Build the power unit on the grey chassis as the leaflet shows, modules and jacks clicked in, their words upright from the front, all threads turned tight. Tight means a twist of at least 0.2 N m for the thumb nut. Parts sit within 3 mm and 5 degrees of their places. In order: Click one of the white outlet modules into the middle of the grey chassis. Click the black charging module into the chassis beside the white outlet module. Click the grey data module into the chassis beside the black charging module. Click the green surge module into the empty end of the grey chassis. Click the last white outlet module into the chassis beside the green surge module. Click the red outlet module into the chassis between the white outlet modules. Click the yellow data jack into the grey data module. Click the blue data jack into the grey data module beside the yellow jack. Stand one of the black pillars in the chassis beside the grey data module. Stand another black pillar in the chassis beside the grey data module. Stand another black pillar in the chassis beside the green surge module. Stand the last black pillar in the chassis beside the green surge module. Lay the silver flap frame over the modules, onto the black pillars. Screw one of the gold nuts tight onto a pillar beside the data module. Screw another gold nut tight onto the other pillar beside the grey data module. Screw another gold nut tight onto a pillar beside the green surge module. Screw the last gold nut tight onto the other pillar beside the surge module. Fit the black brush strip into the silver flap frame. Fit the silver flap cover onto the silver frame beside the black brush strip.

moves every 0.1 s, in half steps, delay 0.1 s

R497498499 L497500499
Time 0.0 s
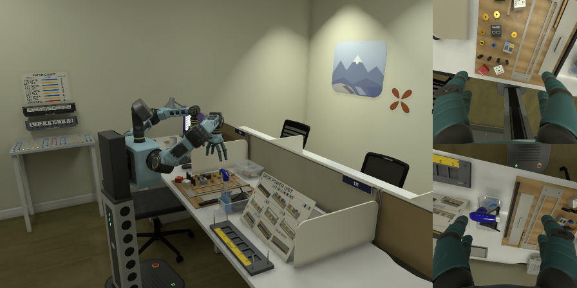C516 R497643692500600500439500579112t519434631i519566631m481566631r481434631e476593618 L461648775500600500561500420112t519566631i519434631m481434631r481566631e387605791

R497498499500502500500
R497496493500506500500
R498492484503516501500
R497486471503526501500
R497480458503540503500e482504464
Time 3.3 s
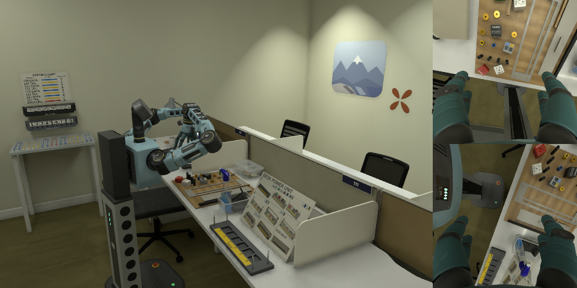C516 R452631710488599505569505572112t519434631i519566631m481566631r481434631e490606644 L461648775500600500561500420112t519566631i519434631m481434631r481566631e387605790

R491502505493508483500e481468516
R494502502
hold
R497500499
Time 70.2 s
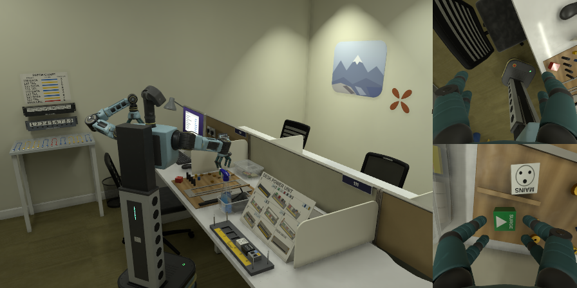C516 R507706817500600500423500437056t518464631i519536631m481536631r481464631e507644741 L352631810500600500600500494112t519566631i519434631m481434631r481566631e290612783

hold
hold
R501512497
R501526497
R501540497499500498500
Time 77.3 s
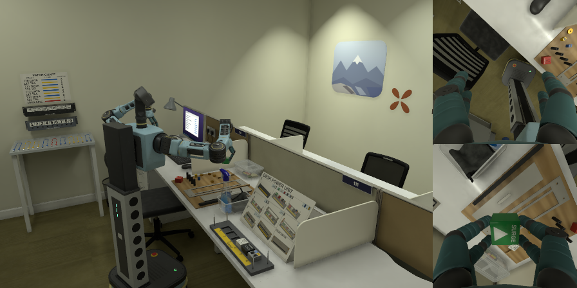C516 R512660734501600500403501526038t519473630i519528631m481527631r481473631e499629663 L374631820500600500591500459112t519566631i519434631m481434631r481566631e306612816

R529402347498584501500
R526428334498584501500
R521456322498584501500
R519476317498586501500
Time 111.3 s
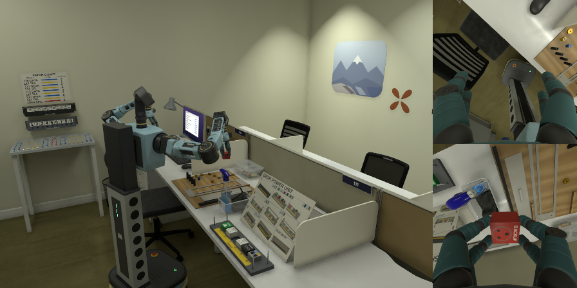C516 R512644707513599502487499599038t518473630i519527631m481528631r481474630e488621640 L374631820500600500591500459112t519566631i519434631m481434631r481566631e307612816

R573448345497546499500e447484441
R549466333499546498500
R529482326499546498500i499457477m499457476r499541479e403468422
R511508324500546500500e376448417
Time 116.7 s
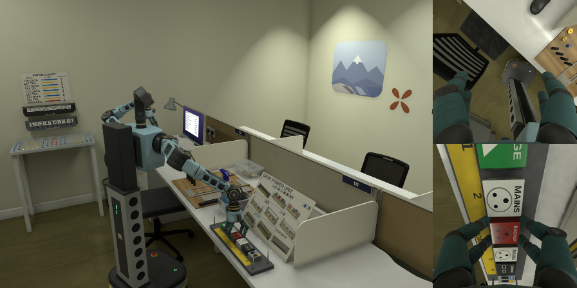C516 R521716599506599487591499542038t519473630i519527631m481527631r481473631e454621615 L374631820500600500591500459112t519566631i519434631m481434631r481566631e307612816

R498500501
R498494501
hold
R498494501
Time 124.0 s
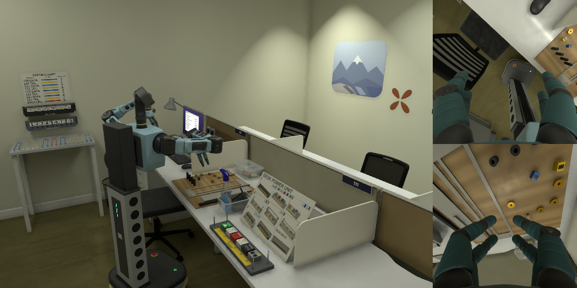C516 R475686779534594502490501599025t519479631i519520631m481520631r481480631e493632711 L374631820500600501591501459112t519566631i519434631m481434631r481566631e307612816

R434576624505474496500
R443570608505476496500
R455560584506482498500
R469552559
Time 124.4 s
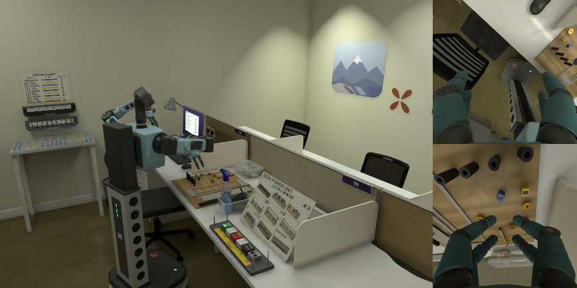C516 R465698800536593507476502597025t519479631i519520631m481520631r481480631e480637728 L374631821500600501591501459112t519566631i519434631m481434631r481566631e307612816

R481538535
R491524516
hold
R500504500
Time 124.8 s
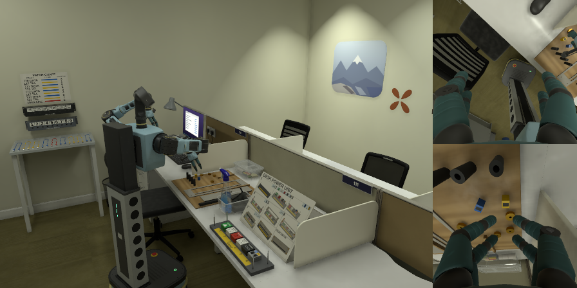C516 R461705808536593510472501596025t519479631i519520631m481520631r481480631e472640733 L374631821500600501591500459112t519566631i519434631m481434631r481566631e307612816

hold
hold
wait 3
R502498495
hold
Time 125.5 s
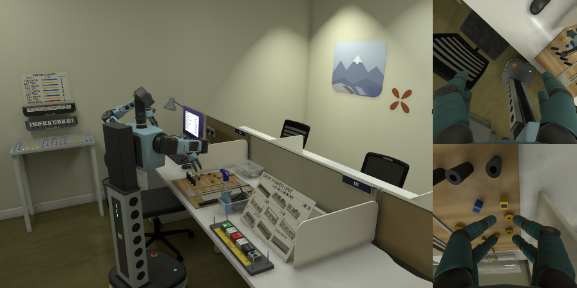C516 R461705808536593511471500596025t519479631i519520631m481520631r481480631e472641733 L374631820500600500591500459112t519566631i519434631m481434631r481566631e307612816

hold
hold
R499502496
R499512496500502500500
R499526496
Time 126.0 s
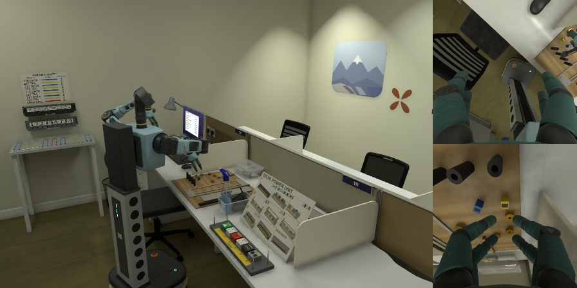C516 R461705808536593511471500596025t519479631i519520631m481520631r481480631e473641733 L374631820500600501591500459112t519566631i519434631m481434631r481566631e307612816

R500538496499504498500
R500544496
R500542496
R499534496
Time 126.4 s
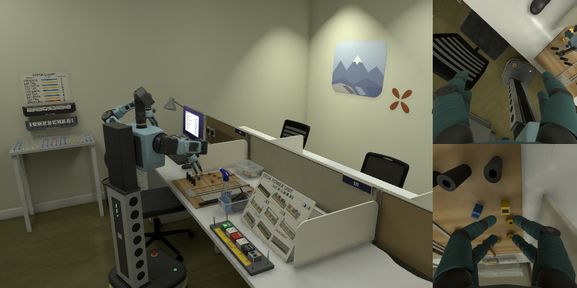C516 R461710807536593510473500596025t519479631i519520631m481520631r481480631e471643733 L374631820500600501591500459112t519566631i519434631m481434631r481566631e307612816

hold
hold
hold
hold
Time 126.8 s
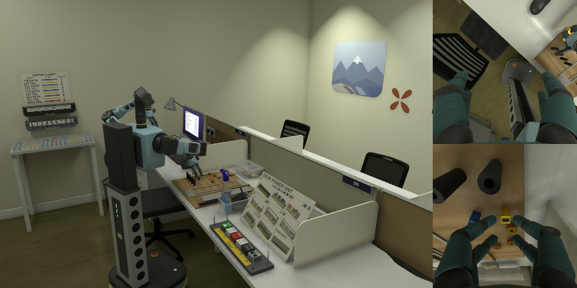C516 R461715807537593510473500596025t519479631i519520631m481520631r481480631e470645733 L374631820500600501591500459112t519566631i519434631m481434631r481566631e307612816

hold
Rt500505500i500495500m500496500r500505500
hold
Rt500505500i500495500m500496500r500505500
Rt500505500i500495500m500496500r500505500
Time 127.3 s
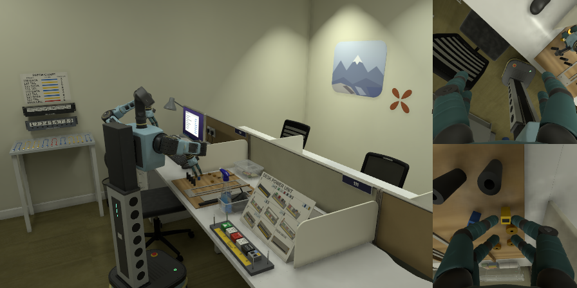C516 R461715807537593510473500596017t519483631i519517631m481517631r481483631e470645733 L374631820500600500591500459112t519566631i519434631m481434631r481566631e307612816

Rt500505500i500495500m500496500r500505500
Rt500505500i500495500m500496500r500505500
Rt500500499i500500499m500496500r500505500
Rt500499499m500496500r500505500
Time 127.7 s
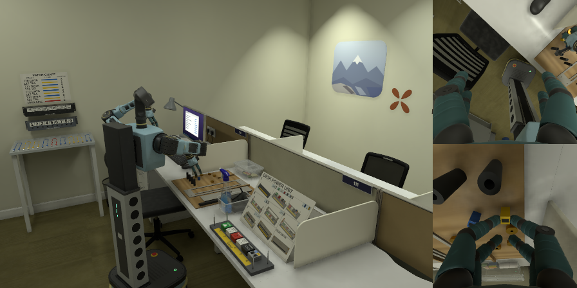C516 R461715807536593510473500596012t519487632i519515632m481513631r481489631e470645733 L374631820500600501591500459112t519566631i519434631m481434631r481566631e307612816

Rm500496500r500505500
Rm500496500r500505500
Rm500496500
Rm500496500
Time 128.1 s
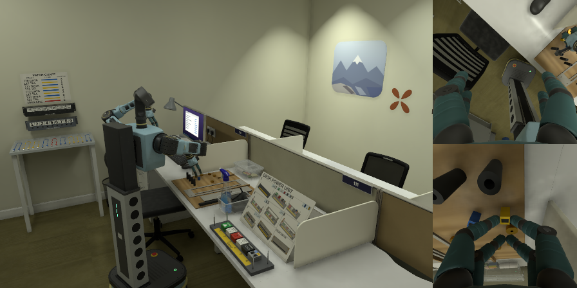C516 R461715807537593510473500596014t519485631i519515631m481509631r481494631e470645733 L374631821500600500591500459112t519566631i519434631m481434631r481566631e307612816

Rm500499500
Rt500511496i500484494m500484492r500517491
Rt500521490i500469483m500471480r500531479
Rt500527484i500461473m500463470r500538468
Rt500525485
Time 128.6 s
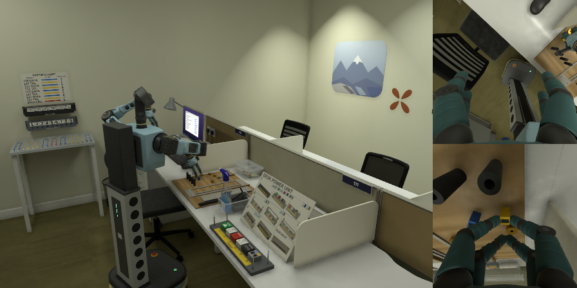C516 R461715807537593510473500596009t519488630i519513630m481507630r481496631e470645733 L374631820500600500591500459112t519566631i519434631m481434631r481566631e307612816

Ri500462473m500464471
hold
hold
R501478497
R500452496
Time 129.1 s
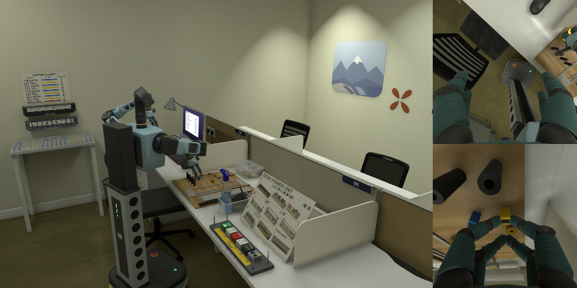C516 R461715807537593510473500596008t519489629i519513630m481506630r481497630e470645733 L374631820500600500591500459112t519566631i519434631m481434631r481566631e307612816

R498418490
R495394476
R486390443
R480400409
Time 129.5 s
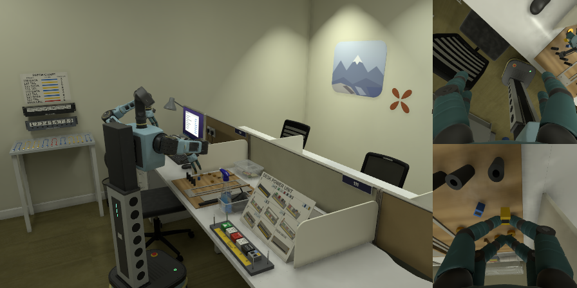C516 R460705806536593510473500596008t519489629i519513630m481506630r481497630e473641732 L374631821500600500591500459112t519566631i519434631m481434631r481566631e307612816

R478430388
R477458385
R481482400
R484492420
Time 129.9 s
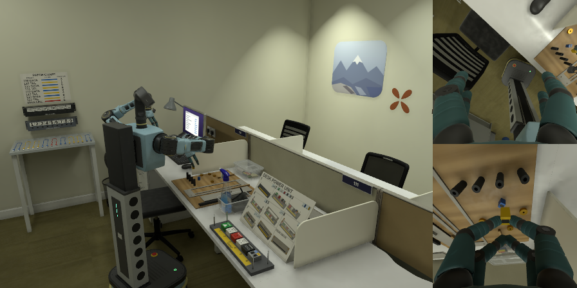C516 R457693792536592511473499596008t519489629i519513630m481506630r481497630e483638725 L374631820500600500591500459112t519566631i519434631m481434631r481566631e307612816

R489498449
hold
R497500486t500524487i500461472
hold
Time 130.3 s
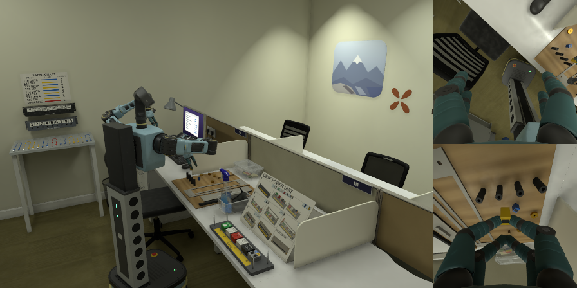C516 R455692783537592511473500596008t519489629i519513630m481506630r481497630e486638720 L374631820500600500591500459112t519566631i519434631m481434631r481566631e306612816

hold
hold
B500499500
B497491500
B492477501
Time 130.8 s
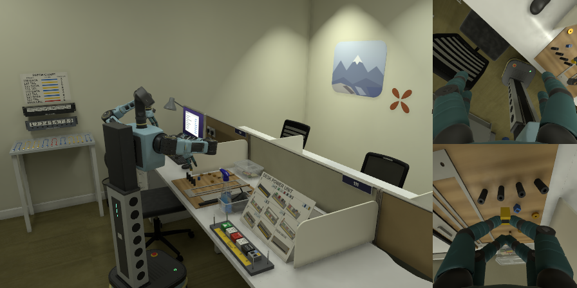C516 R455692782537593510473500596008t519489629i519513630m481506630r481497630e486638720 L374631820500600500591500459112t519566631i519434631m481434631r481566631e307612816

B486462501
B483452501
B482448501
B483451501
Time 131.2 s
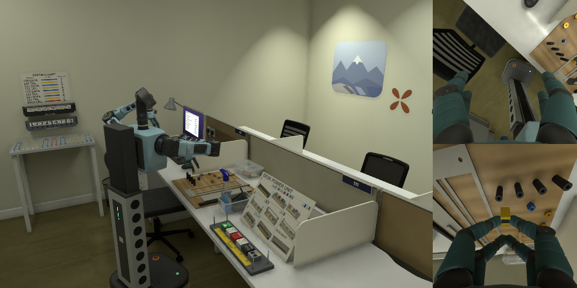C516 R461692770537593510473500596008t519489629i519513630m481506630r481497630e493638707 L380631808500600500591500459112t519566631i519434631m481434631r481566631e313611803

B486461501
B492477501
hold
hold
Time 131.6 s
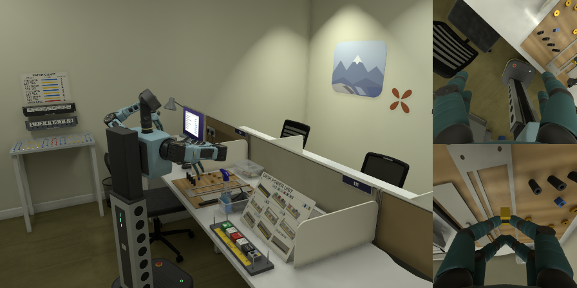C516 R469692753536593510473500596008t519489629i519513630m481506630r481497630e500638693 L388631791499600501591501459112t519566631i519434631m481434631r481566631e320612788

hold
hold
hold
hold
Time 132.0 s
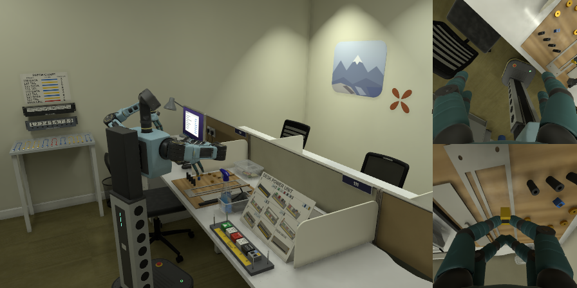C516 R468692755537593510473501596008t519489629i519513630m481506630r481497630e500638693 L387632793500600500591500459112t519566631i519434631m481434631r481566631e320612788

hold
hold
hold
hold
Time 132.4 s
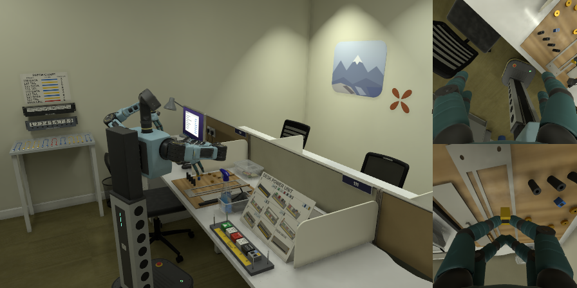C516 R468692755536593510473500596008t519489629i519513630m481506630r481497630e500638693 L387631793500600501591500459112t519566631i519434631m481434631r481566631e320612788

hold
hold
Rt500523488i500461471
R501498497
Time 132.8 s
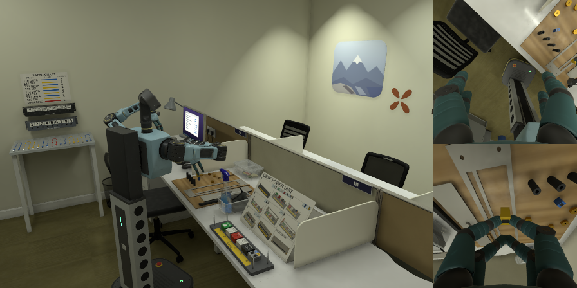C516 R468692754536593510473500596008t519489629i519513630m481506630r481497630e500638693 L387631792500600501591500459112t519566631i519434631m481434631r481566631e320612788

R512488487
R527472475
R548452458
R566434444500498500500e549452434
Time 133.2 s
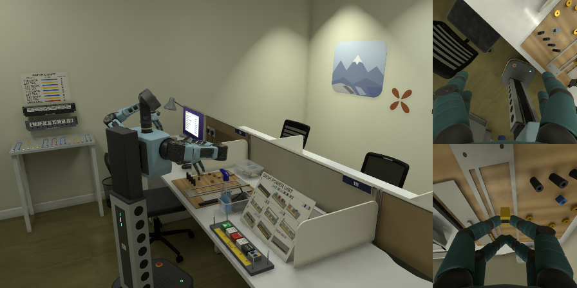C516 R470690753536593510473500596008t519489630i519513630m481506630r481497630e501638691 L387631793500600500591500459112t519566631i519434631m481434631r481566631e320612788

R584416429e558432411
R599402419500496500500e559426387
R606394409
R610388408498496501500
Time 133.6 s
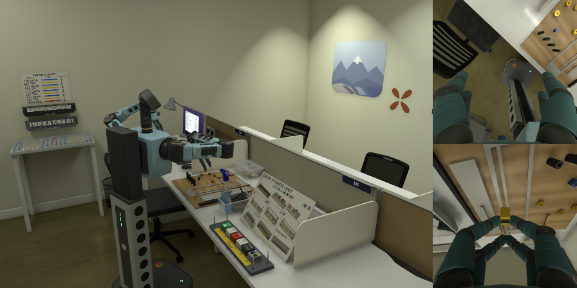C516 R483677743536593511471499596008t519489630i519513630m481506630r481497630e510629679 L387631793500600500591500459112t519566631i519434631m481434631r481566631e320612788

R611388405
R613388405497498499500
R614392400497498499500
R612396396499498498500
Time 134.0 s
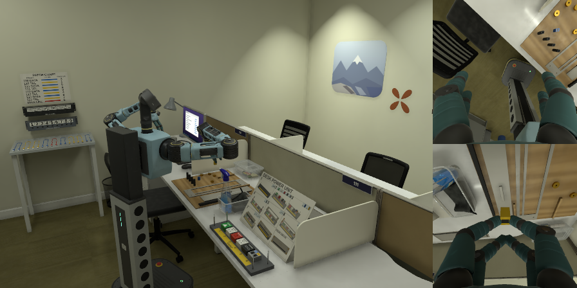C516 R500660728535593512469499595008t519489630i519513630m481506630r481497630e515622657 L387631792500600500591500459112t519566631i519434631m481434631r481566631e320612788

R612408386499496498500
R611422376
R605444363
R599464352497498499500
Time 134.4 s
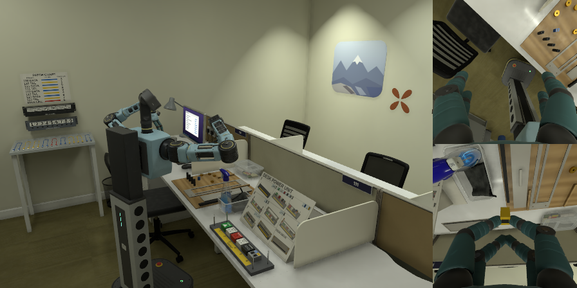C516 R518646711535593513467499594008t519489630i519513630m481506630r481497630e513619635 L387631792500600500591500459112t519566631i519434631m481434631r481566631e320612788

R589486341497496499500
R579504334
R565522329
R551534328499498498500
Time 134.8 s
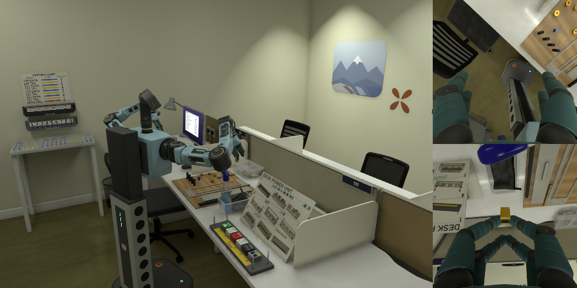C516 R531644687535593513465500594008t519489630i519513630m481506630r481497630e502621613 L387631792500600500591500459112t519566631i519434631m481434631r481566631e320612788

R536548327499498498500e363516384
R523556328499496498500e357518401
R515564329e354524422 Le500498500
R510568331e359526441
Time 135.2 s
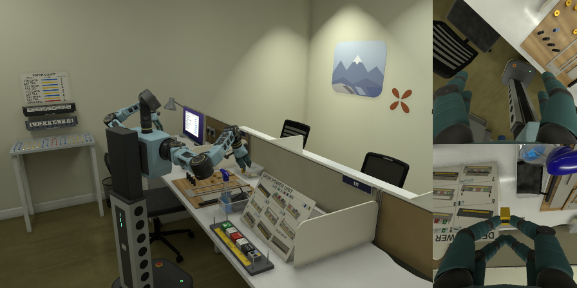C516 R538652661535592514464500593008t519489630i519513630m481506630r481497630e481623593 L387631792500600500591500459112t519566631i519434631m481434631r481566631e320612788

R508570332498498501500
R508570332498498501500
R508570332498496501500
R508570332e415520490
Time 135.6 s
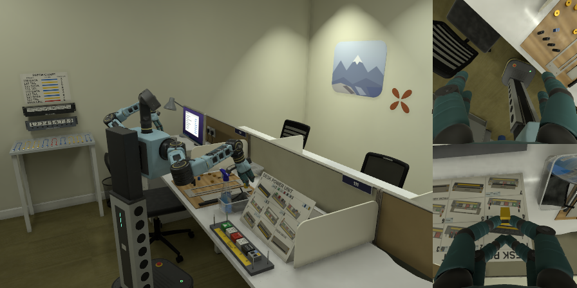C516 R539662635535593515462499593008t519489630i519513630m481506630r481497630e460627585 L387631792500600500591500459112t519566631i519434631m481434631r481566631e320612788

R507570330497498499500e432524496
R508570332497498499500
R508572332497498499500
R510572331497496499500
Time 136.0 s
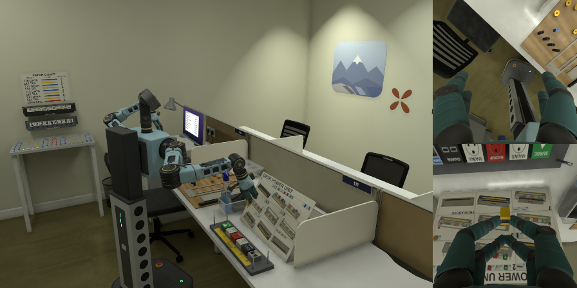C516 R540673609535592515460500592008t519489630i519513630m481506630r481497630e448630584 L387631792500600501591500459112t519566631i519434631m481434631r481566631e320612788

R510570331
R510570333i500461470
R509572340498498501500e533532507
R509576351498498501500e546532508
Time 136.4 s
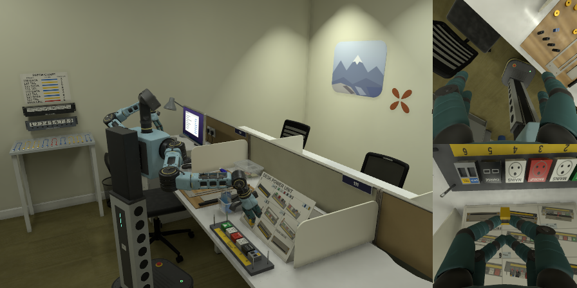C516 R542685583535592516458499591008t519488630i519513630m481506630r481497630e446633584 L387631792500600501591500459112t519566631i519434631m481434631r481566631e320612788

R508578372497498499500
R507578401497498499500
R505570436
R503560464
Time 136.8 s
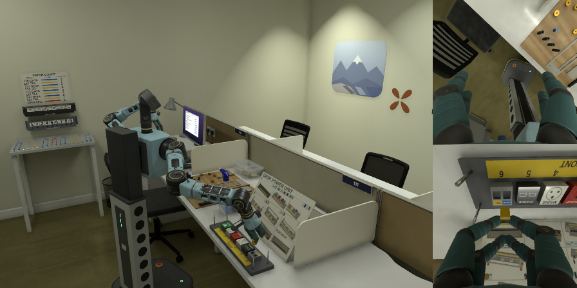C516 R542697563534592517457499590008t519488630i519513630m481506630r481497630e454638586 L387631792500600501591500459112t519566631i519434631m481434631r481566631e320612788

R503540486
hold
hold
R501500502
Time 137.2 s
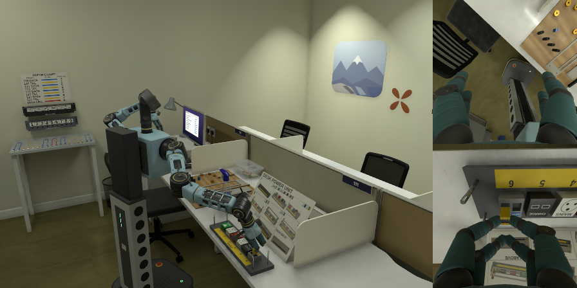C516 R543704560534592517457500590008t519488630i519513630m481506630r481497630e457641587 L387631792500600501591500459112t519566631i519434631m481434631r481566631e320612788

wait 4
R499498503
R497498503
hold
hold
